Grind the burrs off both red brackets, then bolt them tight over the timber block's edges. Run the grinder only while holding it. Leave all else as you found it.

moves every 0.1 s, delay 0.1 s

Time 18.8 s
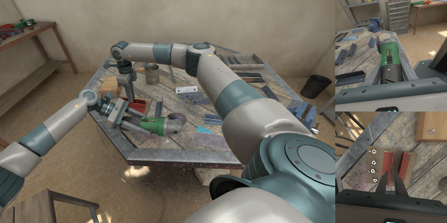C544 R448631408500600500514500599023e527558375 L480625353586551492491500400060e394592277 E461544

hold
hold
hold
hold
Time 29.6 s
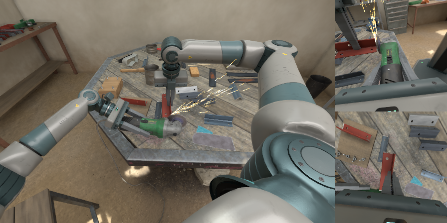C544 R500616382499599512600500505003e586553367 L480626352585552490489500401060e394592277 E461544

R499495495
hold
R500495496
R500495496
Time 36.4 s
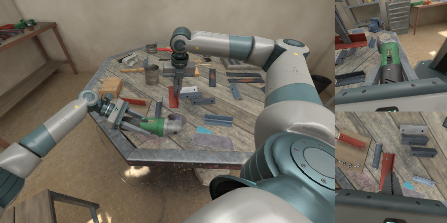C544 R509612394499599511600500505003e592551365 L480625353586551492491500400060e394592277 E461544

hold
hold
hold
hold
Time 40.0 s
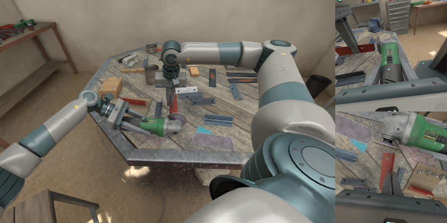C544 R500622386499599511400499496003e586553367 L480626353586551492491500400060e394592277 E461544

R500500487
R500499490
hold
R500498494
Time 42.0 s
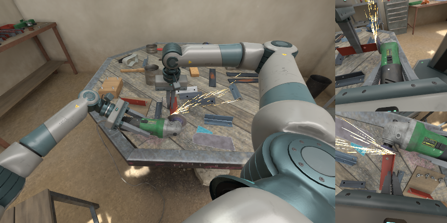C544 R501621383498599511400499495003e586553367 L480626352585551490489500401060e394592277 E461544

R499495496
R499494496
hold
R499494496
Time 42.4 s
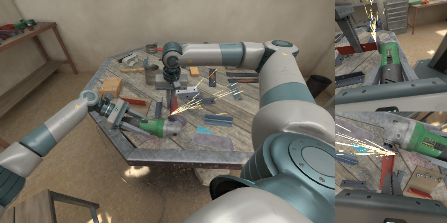C544 R501620383498599511400499495003e586553367 L480626352585551490489500401060e394592277 E461544

hold
R500495496
R500495496
R500494496
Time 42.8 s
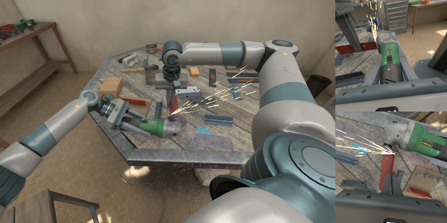C544 R501619382498599511400499495003e586552367 L480626352585551490488500401060e394592277 E461544

hold
R499495496
R499495496
R499494496
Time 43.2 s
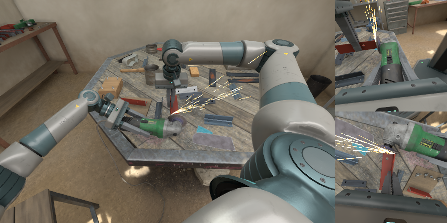C544 R501619382498599511400499495003e586552367 L480626352585551490489500401060e394592277 E461544

R499494496
R500494496
R499495496
R499495496
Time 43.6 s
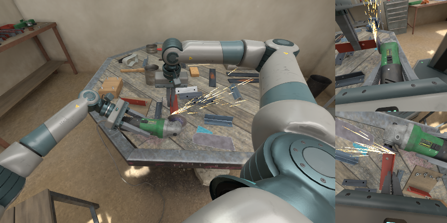C544 R501617382499599511400499495003e586552367 L480626352585551490489500401060e394592277 E461544

R499495496
R499495496
R500495496
R500495496
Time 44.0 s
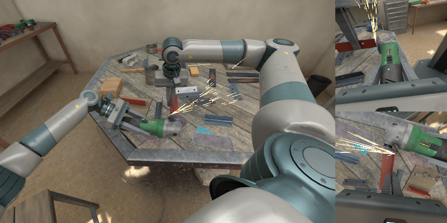C544 R501616382498599511400499495003e586551367 L480626352585551490489500401060e394592277 E461544

R500494496
hold
R499495496
R499495496
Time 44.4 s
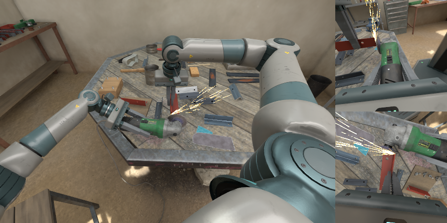C544 R501615382498599511400499495003e586551367 L480626352585551490489500401060e394592277 E461544

R499494496
R499494496
R498495496
R497495496
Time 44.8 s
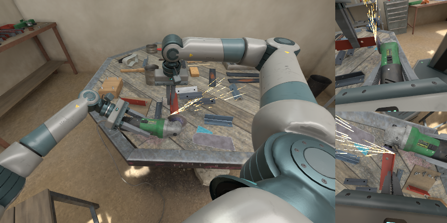C544 R500614382499599511400499495003e586551367 L480626352585551490489500401060e394592277 E461544

R497495496
R497496496
hold
hold
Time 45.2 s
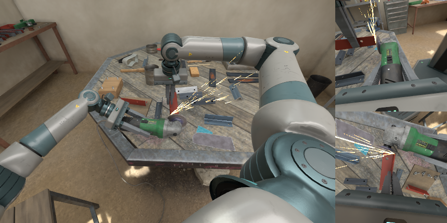C544 R500614382499599511400499495003e585550368 L480626352585551490489500401060e394592277 E461544

hold
hold
hold
hold
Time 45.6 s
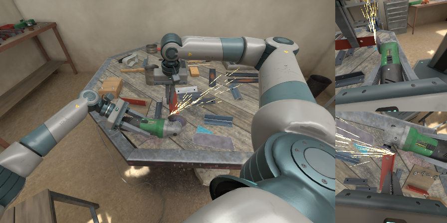C544 R500614382499599511400499495003e585550368 L480626352585551490489500401060e394592277 E461544

R499498496
R498498496
R497498496
R496498496
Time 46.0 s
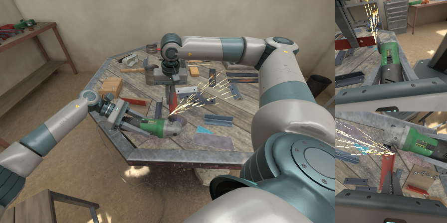C544 R499614382499599511400499495003e585550368 L480626352585551490489500401060e394592277 E461544

R496498496
R496498496
R496498496
hold
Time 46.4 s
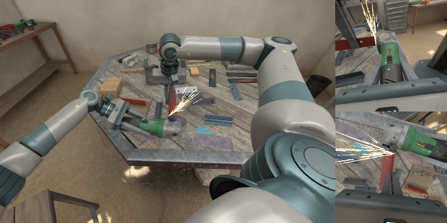C544 R498614382499599511400499495003e584550368 L480626352585551490489500401060e394592277 E461544

R497498496
R497498496
R496498496
R496498496
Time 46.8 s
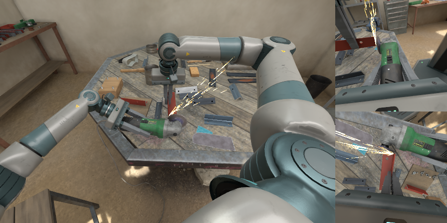C544 R497613382499599511400499495003e583550368 L480626352585551490489500401060e394592277 E461544

R496498496
R496498496
R496498496
R496498496
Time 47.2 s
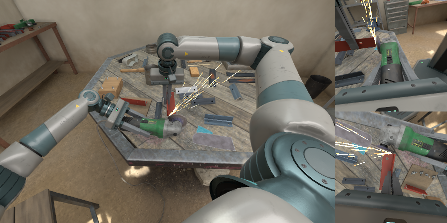C544 R496613382499599511400499495003e582550369 L480626352585551490489500401060e394592277 E461544

R496498495
hold
R496498496
R496498496
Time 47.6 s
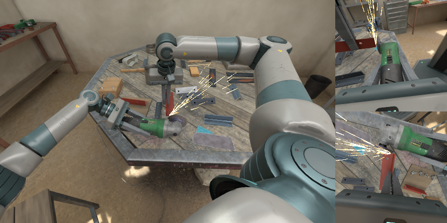C544 R495613382499599511400499495003e581550369 L480626352585551490489500401060e395592277 E461544

R496498496
R496498496
hold
R497498496
